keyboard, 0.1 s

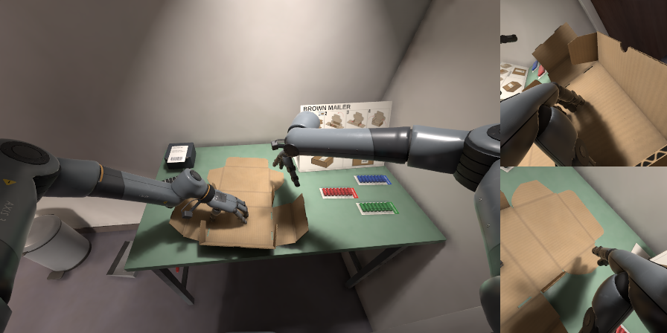R 133 519 471, 9 91 -41, -18 42 89, 96, tips 6 -23 116, 33 141 99, 6 139 113, -22 144 97. L -78 641 373, 4 100 1, -100 4 -1, 96, tips 17 13 121, 29 -106 124, 6 -107 125, -18 -107 121. Base. Head -1 45. Camera 657, 0 70 71, 100 0 0

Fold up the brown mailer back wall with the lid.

R> a6 f4 s3 i2 e2 index 0 0 -1 L> x8
